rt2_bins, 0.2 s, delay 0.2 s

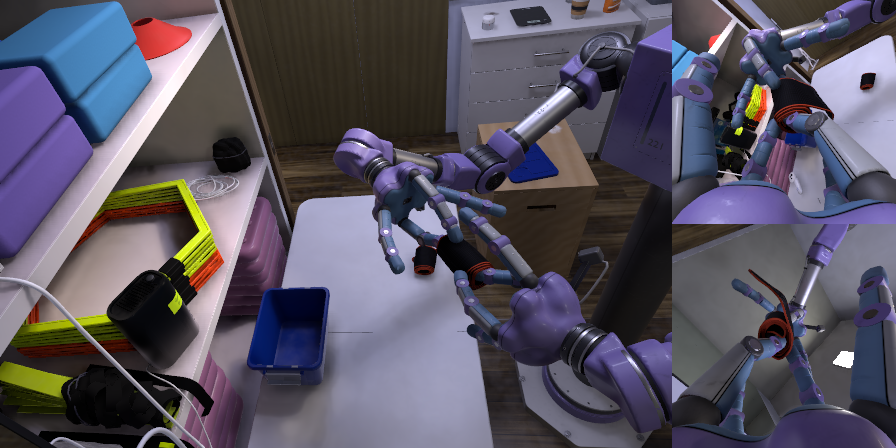R 701 -80 567, 0 99 -14, -17 14 98, 3, tips 0 -10 180, 129 0 171, 0 13 183, -116 0 177. L 724 -4 551, 0 -97 -23, -100 2 -8, 3, tips 0 10 180, 116 0 177, 5 -13 182, -116 0 177. Camera 1078 303 1140, -30 -66 -69, -83 54 -15

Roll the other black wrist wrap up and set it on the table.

0 128 128 128 128 128 128 255 128 128 128 128 128 128 128 128 128 128 128 128 128 131 130 128 128 128 221 128 131 126 137 128 121 128 123 128 126 128 126
